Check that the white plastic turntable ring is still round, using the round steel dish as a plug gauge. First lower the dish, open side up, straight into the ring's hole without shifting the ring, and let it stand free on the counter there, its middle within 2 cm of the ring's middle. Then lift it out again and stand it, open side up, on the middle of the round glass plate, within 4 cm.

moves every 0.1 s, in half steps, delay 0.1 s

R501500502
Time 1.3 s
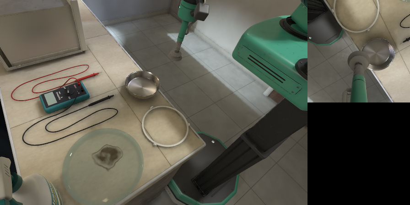C551 R529584366498600502401498488040e588460371

R496510508
R486526518
R474546529499500498500
R464562539
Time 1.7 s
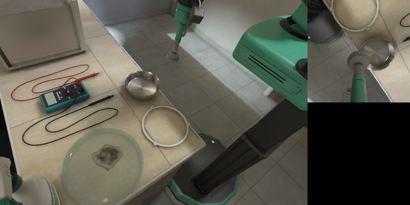C551 R526590369498600502401499488040e582463372

R456574545
R456578545498500501500
R459580545
R460580544500500500500
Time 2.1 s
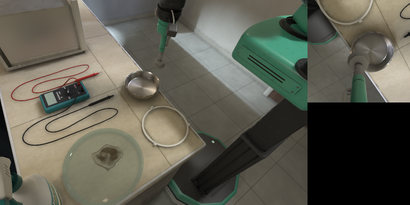C551 R518604376499600501401500488040e571472375

R465576537500500500500
R472568530
R479556522500500503500
R486544515
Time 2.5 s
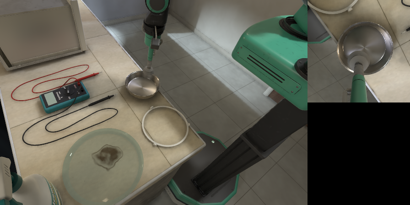C551 R510621384500600500401500488040e557488381

R493526507498500501500
R500510503
hold
hold
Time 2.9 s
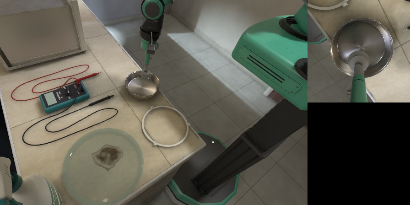C551 R508625385500600499401500488040e555491382

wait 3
R504498499
R506496501
hold
R503498500
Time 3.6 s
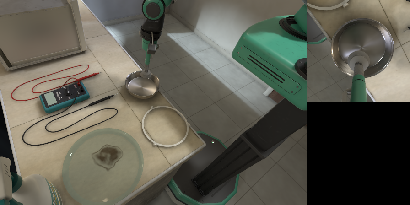C551 R509625385500600500401500487040e555491382

hold
R500504500
R496524495
R493546490
R493562487
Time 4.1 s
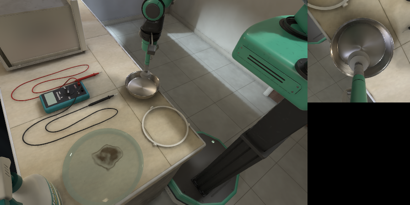C551 R508626385500600500401500488040e554492382

R492566489
R497556492
R500542497501500502460
R502526499
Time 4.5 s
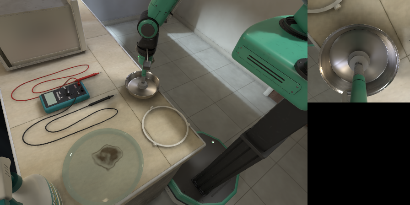C551 R507641383500600500401500488040e549505380

R503518500
hold
R503504500
R503490500
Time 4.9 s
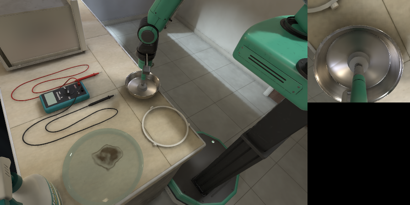C551 R507643383500600500401500487000e548507380

R500472500
R496450501
R498442501
R500448503
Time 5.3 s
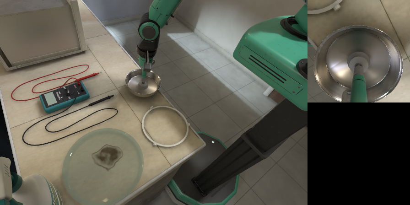C551 R507637382500600500401500488000e551500380

R498460504
R498478504
hold
hold
